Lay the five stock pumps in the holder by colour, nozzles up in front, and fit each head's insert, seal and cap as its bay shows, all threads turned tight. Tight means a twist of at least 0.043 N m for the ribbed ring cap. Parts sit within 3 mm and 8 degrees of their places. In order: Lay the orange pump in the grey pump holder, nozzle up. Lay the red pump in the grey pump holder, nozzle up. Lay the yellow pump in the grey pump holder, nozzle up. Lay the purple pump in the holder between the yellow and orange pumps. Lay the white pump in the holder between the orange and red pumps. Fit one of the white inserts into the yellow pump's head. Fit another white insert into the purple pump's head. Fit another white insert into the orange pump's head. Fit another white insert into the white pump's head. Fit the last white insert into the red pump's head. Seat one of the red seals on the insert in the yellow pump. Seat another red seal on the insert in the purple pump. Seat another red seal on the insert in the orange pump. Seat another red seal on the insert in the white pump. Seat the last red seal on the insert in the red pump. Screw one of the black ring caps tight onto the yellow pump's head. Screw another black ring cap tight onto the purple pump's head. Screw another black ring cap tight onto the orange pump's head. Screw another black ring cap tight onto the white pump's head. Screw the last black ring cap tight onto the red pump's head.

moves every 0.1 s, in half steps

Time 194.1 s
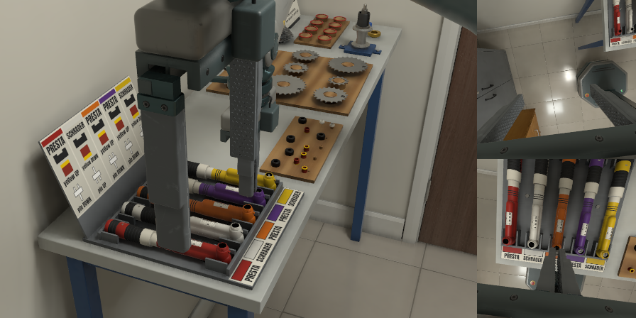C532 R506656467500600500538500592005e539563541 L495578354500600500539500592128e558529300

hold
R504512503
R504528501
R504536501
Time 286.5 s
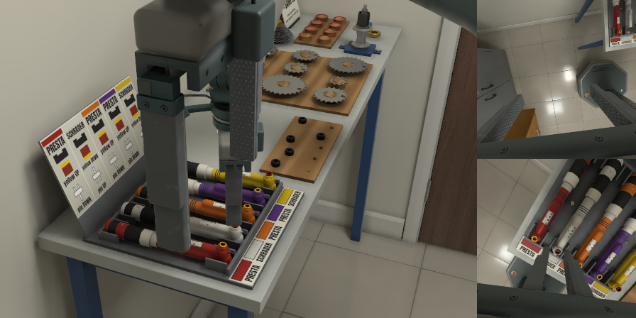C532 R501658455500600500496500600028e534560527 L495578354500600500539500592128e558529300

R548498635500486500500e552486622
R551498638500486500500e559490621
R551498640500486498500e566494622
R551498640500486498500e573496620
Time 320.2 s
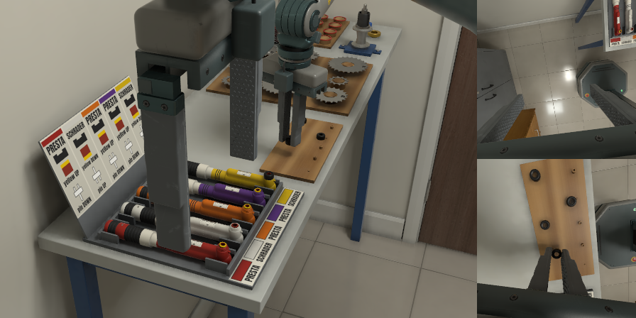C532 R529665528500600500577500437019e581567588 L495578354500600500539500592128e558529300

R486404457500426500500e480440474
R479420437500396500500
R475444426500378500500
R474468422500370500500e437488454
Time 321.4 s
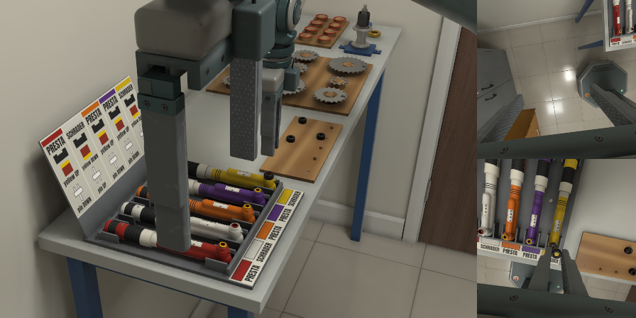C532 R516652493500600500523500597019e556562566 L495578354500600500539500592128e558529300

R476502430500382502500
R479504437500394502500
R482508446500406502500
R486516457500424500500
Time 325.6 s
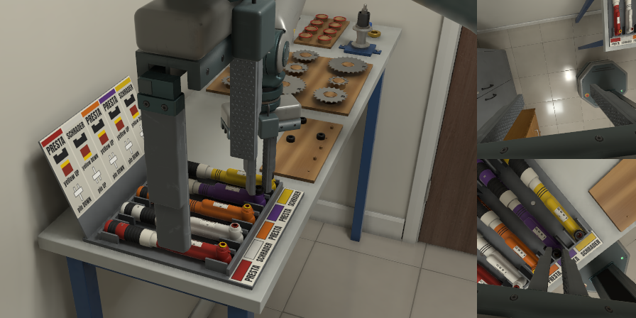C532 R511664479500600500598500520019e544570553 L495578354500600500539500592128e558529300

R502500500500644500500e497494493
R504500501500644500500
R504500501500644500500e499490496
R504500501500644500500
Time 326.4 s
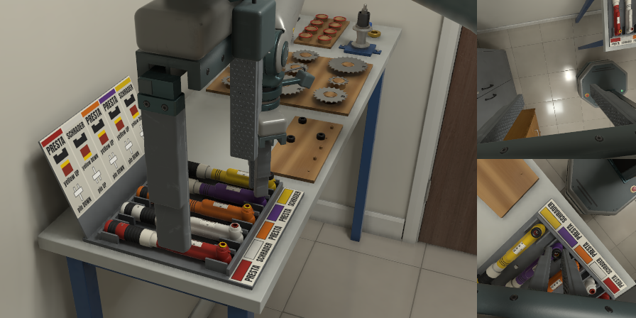C532 R511664479500600500520500402019e544567552 L495578354500600500539500592128e558529300

R502500500500644500500
R502500500500644500500
R502500500500638500500
R504500501500602500500
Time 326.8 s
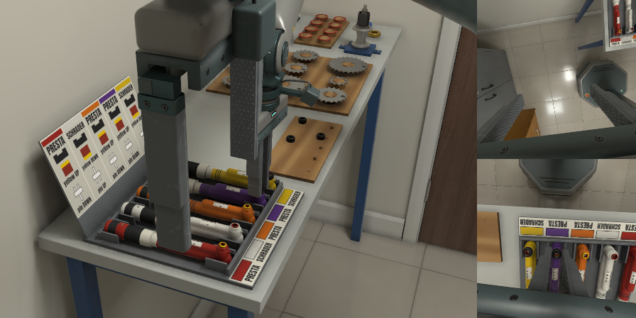C532 R511664480500600500445500416019e544565551 L495578354500600500539500592128e558529300

R502500500500558500510
R502500500500524500506
hold
hold
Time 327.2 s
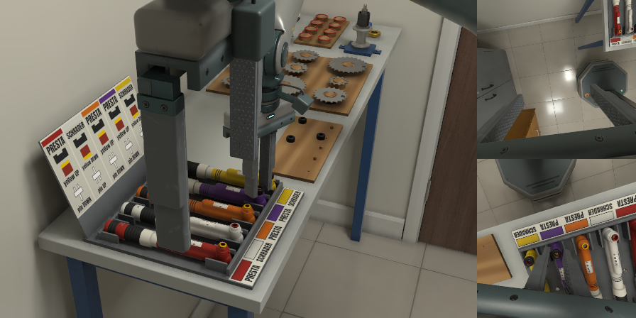C532 R511664479500600500426500433025e544565551 L495578354500600500539500592128e558529300

hold
hold
R504498501500454502500e500500500
R504498501500408502500
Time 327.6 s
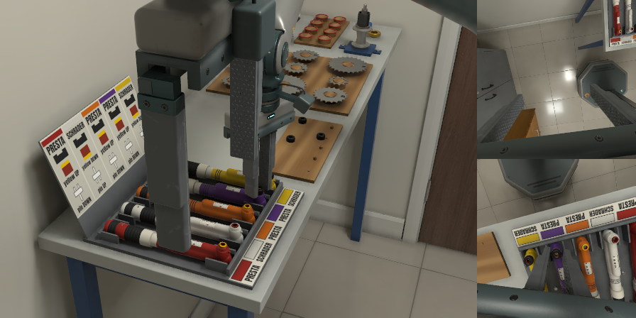C532 R511664479500600500433500426025e544565551 L495578354500600500539500592128e558529300

R504498501500368500500
R504498501500354500500
R502500500500348500500e498516502
R502500502500346500500
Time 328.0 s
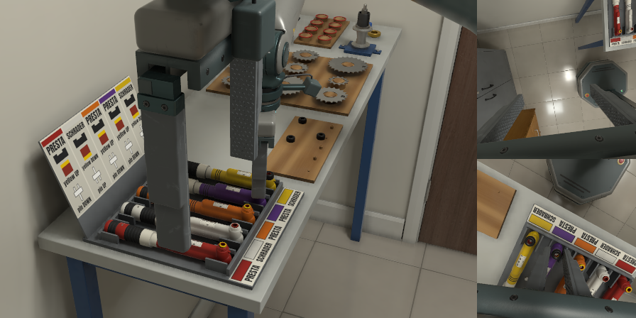C532 R511664479500600500505500400025e544567552 L495578354500600500539500592128e558529300

R502498500500346500500
R502498500500346500500e501510506
R504498501500346502500
R504498503500346500500
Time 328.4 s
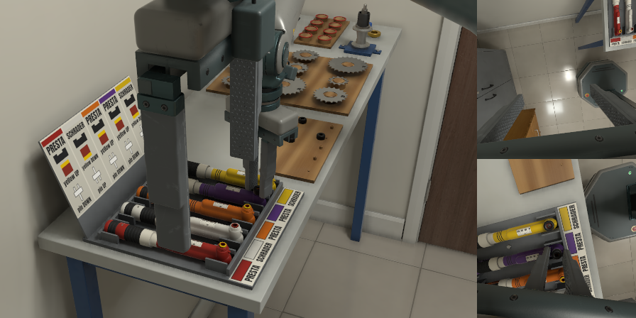C532 R511664479500600500578500437025e544568553 L495578354500600500539500592128e558529300

R504498503500346500500
R502498502500346500500e500510502
R502498500500346500500
R502498500500346500500
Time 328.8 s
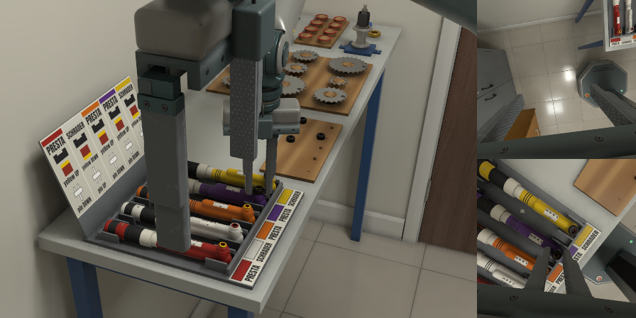C532 R511664479500600500599500515025e544570553 L495578354500600500539500592128e558529300

R502498500500346500500e498510500
R502500502500346500500
R502500502500346500500
R504500501500346500500e500508502
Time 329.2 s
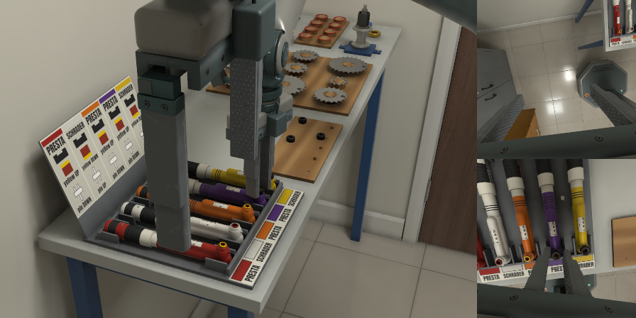C532 R511664480500600500555500584025e544571554 L495578354500600500539500592128e558529300

R502498500500346500500
R502498500500354502500
R502498500500392500500
hold
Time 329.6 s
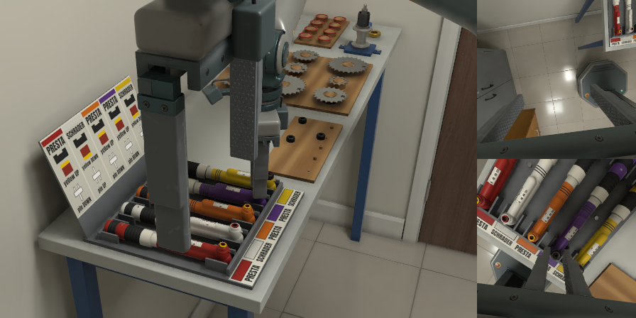C532 R511664480500600500486500599025e545573554 L495578354500600500539500592128e558529300

R502498500500474500500
hold
hold
R504498501500500500494
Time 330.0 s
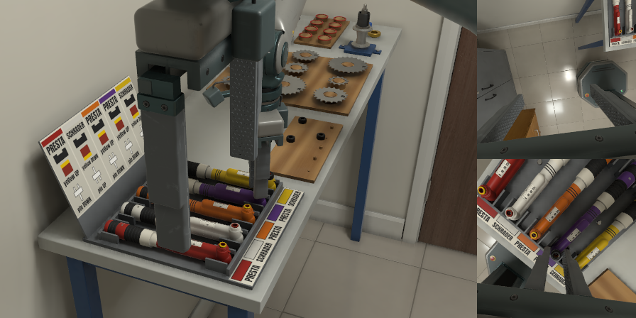C532 R511664479500600500479500598025e544573554 L495578354500600500539500592128e558529300

hold
R504498503500500500494
hold
R502498502500508502494
R502498500500546500500e498496498
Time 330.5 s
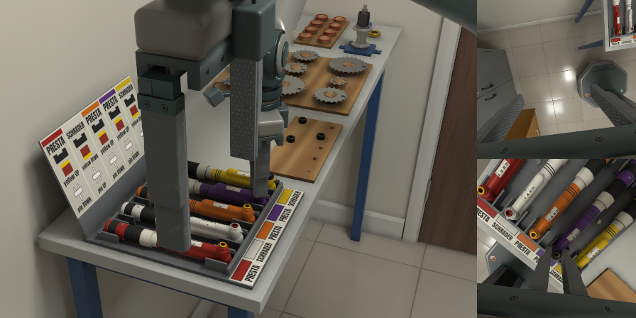C532 R511664480500600500481500598019e545573555 L495578354500600500539500592128e558529300

R502498500500592500500
R502498500500628500500
R502498500500644500500e499490496
R504498501500650500500
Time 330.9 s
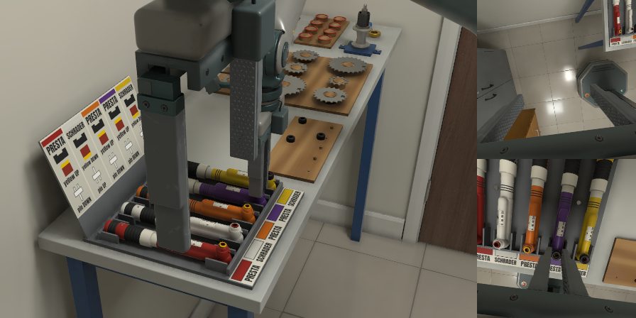C532 R511664480500600500545500589019e544572554 L495578354500600500539500592128e558529300

R504498501500652500500
R504498501500654500500
R502498500500654500500e499492496
R502498500500654500500
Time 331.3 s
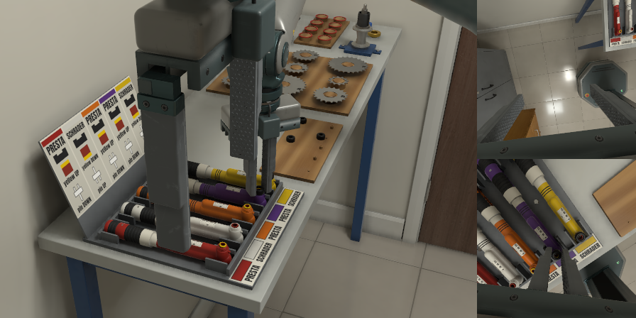C532 R511664479500600500593500537019e544571554 L495578354500600500539500592128e558529300

R502498500500654500500
R504498501500654500500e499488496
R502498500500654502500
R502498500500654502500
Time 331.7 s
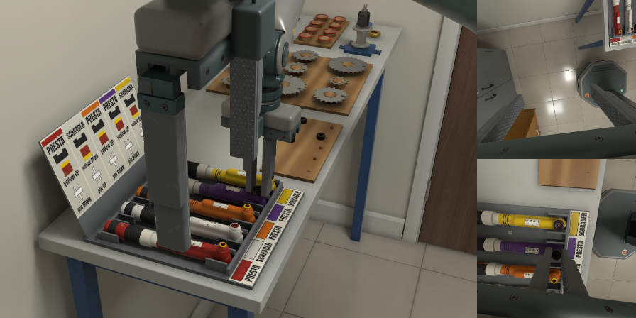C532 R511664479500600500584500446019e544569553 L495578354500600500539500592128e558529300

R502498500500654500500
R502498500500654500500e499492496
R502498500500654500500
R502498500500654500500e499484494
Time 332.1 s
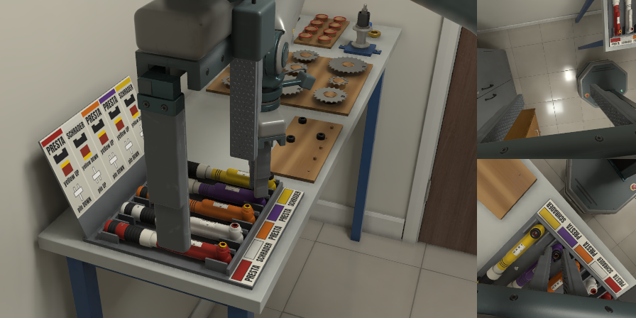C532 R511664479500600500517500401019e544567552 L495578354500600500539500592128e558529300

R502498500500654500500
R502498500500654500500
R502498502500648500500
R502498502500608500500
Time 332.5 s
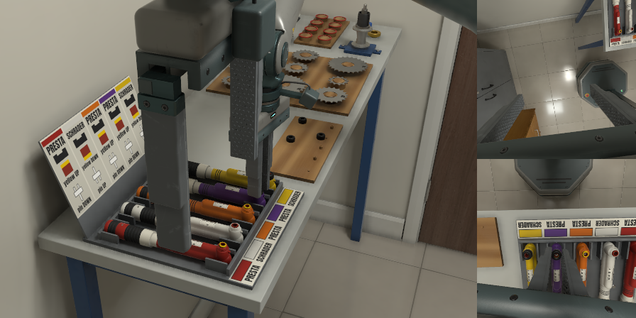C532 R511664479500600500439500421019e544565552 L495578354500600500539500592128e558529300

R502498502500564502510
R502498500500526502506
R504500501
R504500501500502500500
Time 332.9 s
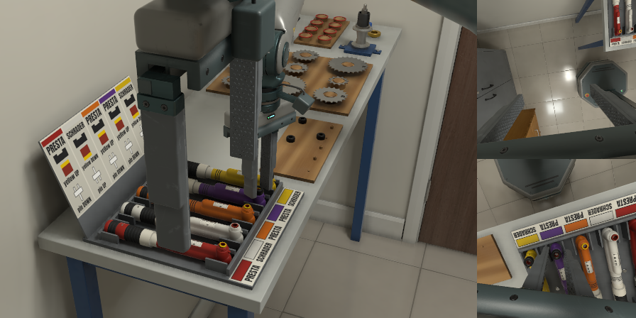C532 R511664479500600500426499433029e544565552 L495578354500600500539500592128e558529300

Re497496493
hold
hold
hold
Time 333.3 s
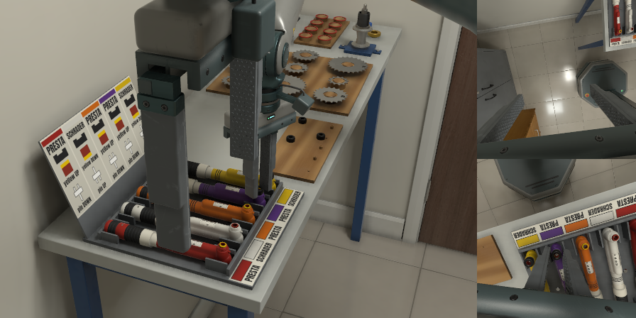C532 R511664479500600500426500433025e544564551 L495578354500600500539500592128e558529300

hold
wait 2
R502498500500454500500
R502498500500406500500
R502498500500368500500
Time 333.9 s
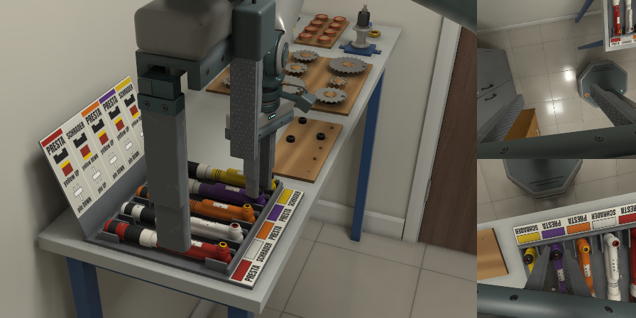C532 R511664479500600500439500420025e544565551 L495578354500600500539500592128e558529300

R504498501500354500500e499514504
R504498503500350500500
R504498501500346502500
R502498500500346502500e500510502
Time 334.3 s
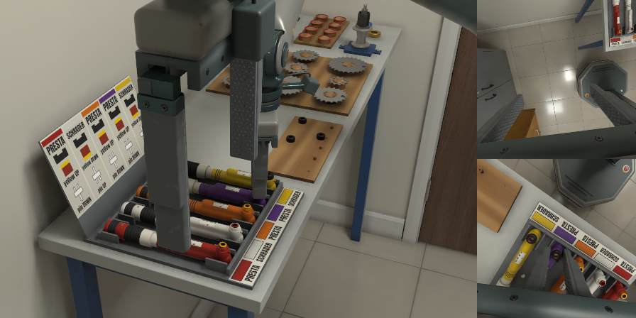C532 R511664479500600500515500401025e544567552 L495578354500600500539500592128e558529300

R502498500500346502500
R502498502500346500500
R504498503500346500500
R504498503500346500500e500510502
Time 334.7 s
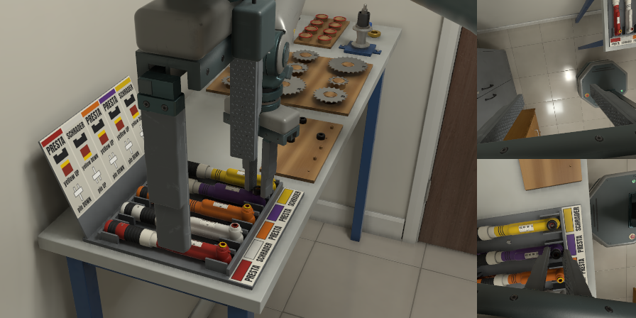C532 R511664479500600500577500437025e544569553 L495578354500600500539500592128e558529300

R504498501500346500500
R502498500500346500500
R502498500500346500500
R502500502500346500500e498512500
